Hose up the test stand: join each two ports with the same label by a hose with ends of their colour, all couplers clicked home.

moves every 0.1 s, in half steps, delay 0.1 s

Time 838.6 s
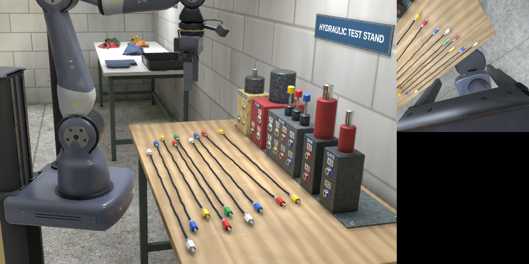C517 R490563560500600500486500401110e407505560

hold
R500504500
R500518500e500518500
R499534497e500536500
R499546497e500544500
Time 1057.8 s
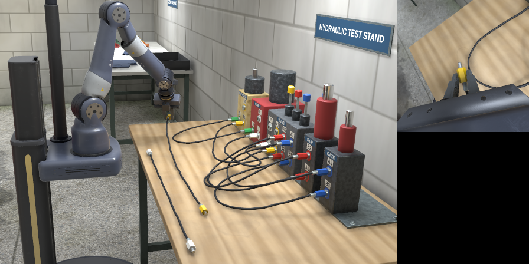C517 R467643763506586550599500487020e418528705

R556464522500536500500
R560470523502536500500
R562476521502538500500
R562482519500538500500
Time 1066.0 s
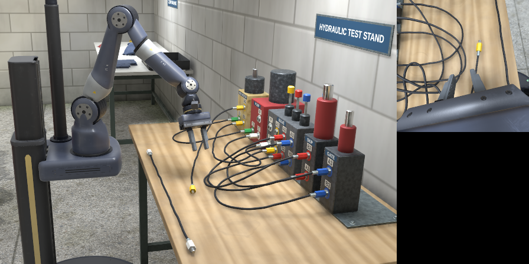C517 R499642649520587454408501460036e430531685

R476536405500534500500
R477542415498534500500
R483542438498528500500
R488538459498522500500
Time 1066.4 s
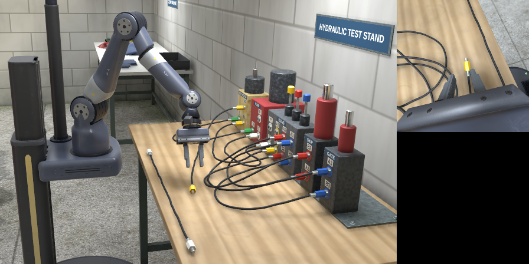C517 R494650628507587451401500485036e438536675

R494526479498512500500
R499514494
hold
hold
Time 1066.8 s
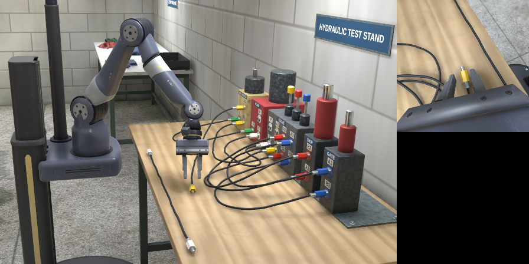C517 R493657622502586450400500496036e443540671

hold
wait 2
R500500502
R500500504
hold
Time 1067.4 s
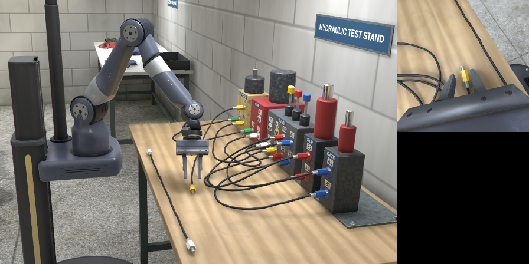C517 R493657623502586449400500495036e443540671

hold
hold
R500514500500502498497
R500532500
R500544500502500500500
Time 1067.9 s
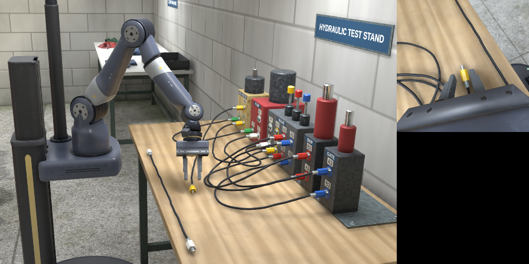C517 R493659623502586449400501496033e444541671

R500544500502500500500
R498532500
R498518502
hold
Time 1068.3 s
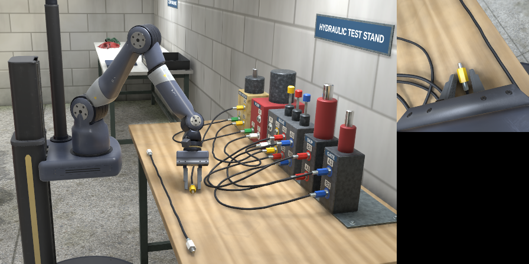C517 R493667623502587450400500496033e449546668

hold
R500500500500500500467
hold
hold
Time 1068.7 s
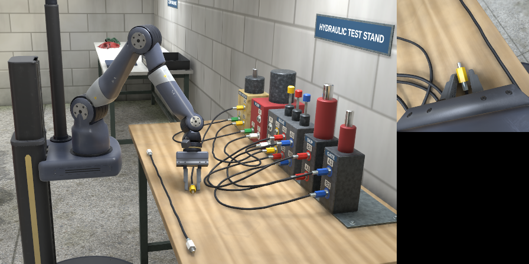C517 R493668623502587450400500496025e450546668

hold
hold
hold
R498492500
R500480500
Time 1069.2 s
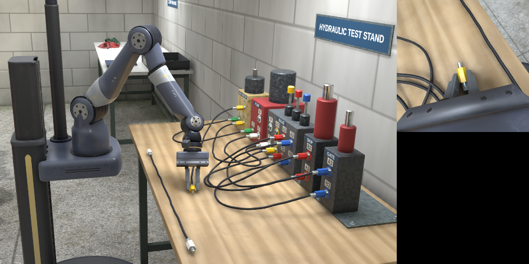C517 R493668623502587450400500496020e450546668

R504458502500494500500
R510440505500488500500
R515434510500478500500
R523436513500468500500
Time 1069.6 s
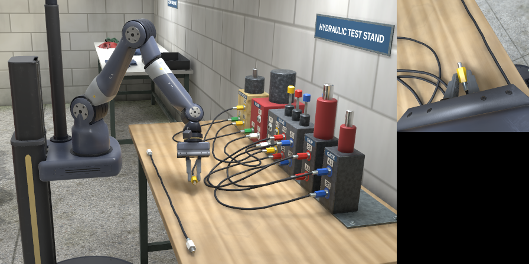C517 R495658624505587451401500490020e445542671

R528438519500464500500
R531442525500462500500
R537448532500464500500
R540454538500464500500
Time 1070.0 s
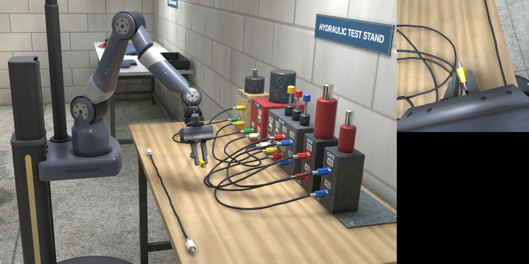C517 R501645629519587454407500463020e436535675

R539462546500464500500
R539468552500462498500
R538474556500462498500
R536480558500464500500
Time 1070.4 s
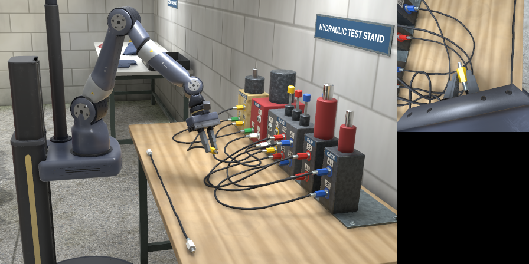C517 R510637639531587461421500438020e431532679

R536484562500464500500
R535488564500462500500
R533490566500462500500
R533494564502464500500
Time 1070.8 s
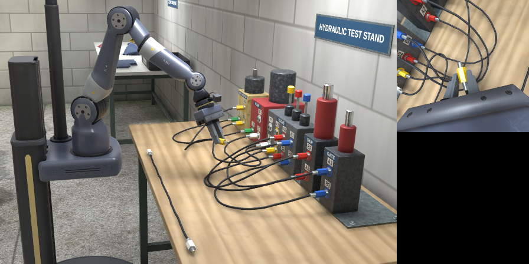C517 R518634653540587471442500419020e430531683

R533496564502464500500
R535498564500462500500
R536500562500464498500
R538502560500464498500
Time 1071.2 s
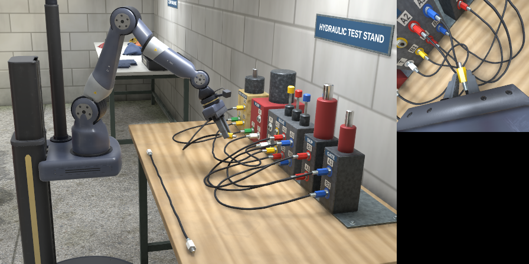C517 R526633668547587483467500406020e432532685

R542504559500462500500
R547504553500462500500
R551508548502464500500
R554508542500464500500
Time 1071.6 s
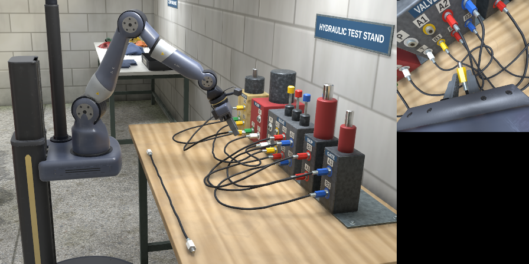C517 R536634680550587497494500400020e437535687

R557506532500464500500
R558504526500466498500
R552504520500476498500
R543502513500488500500
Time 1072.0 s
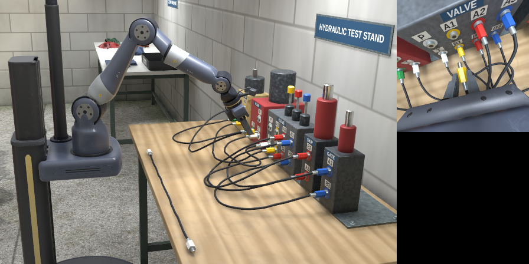C517 R549636687549587510520500402020e448541686

R531498509
R521498506
R512498503
R506498501
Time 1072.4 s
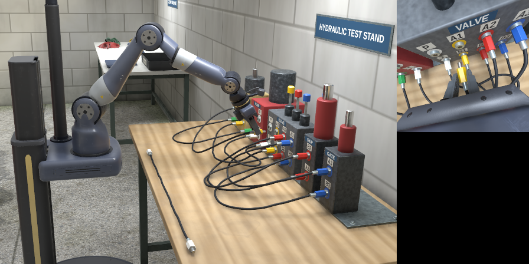C517 R556637689548587512523500403020e453546687

hold
hold
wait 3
R496498498
hold
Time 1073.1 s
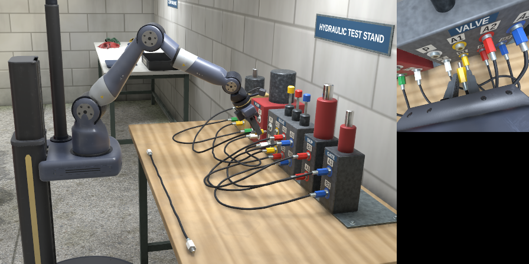C517 R556637689548587511523500403020e454546687

hold
hold
R505498494
R513498491500498500500
R519498492
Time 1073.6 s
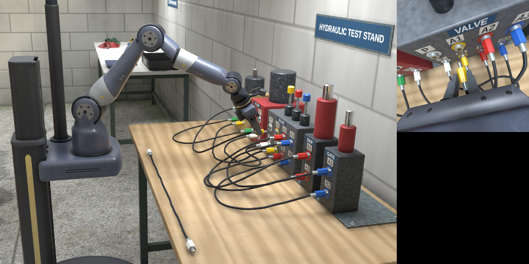C517 R557636689548587512523500403020e454546686

R523498494
R520498498
R518498500
R520498504
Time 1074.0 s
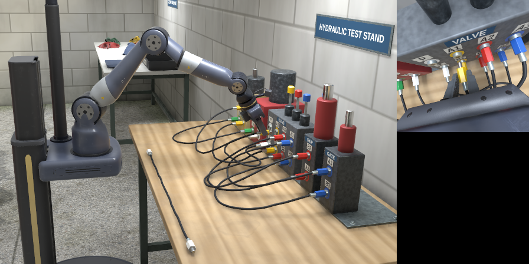C517 R562636688548587512524500403020e458550686

R521498506
R523496507
R525496507500500498500
R532496505
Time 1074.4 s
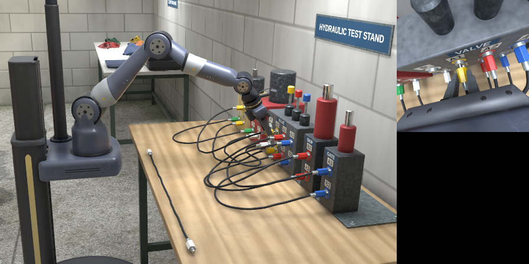C517 R567636689547587512524500403020e461553686

R535496508501500494500
R537496508
hold
hold
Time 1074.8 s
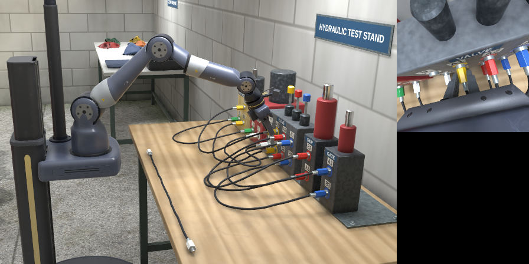C517 R569637689546588512524501403020e464556686

R526496505
R510496501501500494500
R494498497
R490498497500500496500
hold
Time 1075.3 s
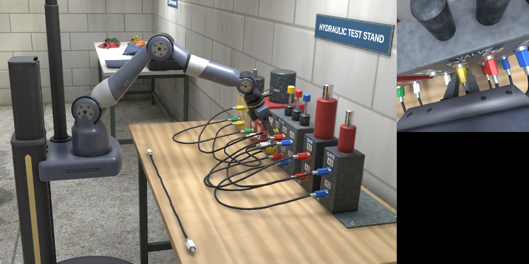C517 R569637689547587512524500403020e463555686

hold
R494498499500500500516
R496496500
R492486497
